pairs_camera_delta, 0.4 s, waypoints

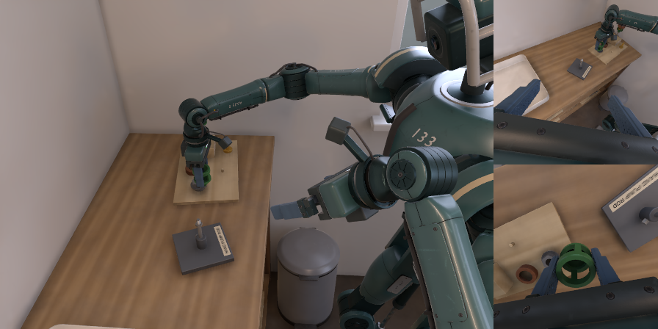R -127 33 1255, 5 79 61, -13 61 -78, 50. L 94 49 683, -52 18 84, 76 -35 55, 110. Base. Camera 905, -4 -79 -61

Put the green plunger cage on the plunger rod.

R: position x=-41 y=+64 z=-138 rotation rx=-1.0 ry=-10.4 rz=-7.7 grip=-9 | L: position x=+0 y=+0 z=+0 | base forward=+0 left=+0 turn_left=+0.0
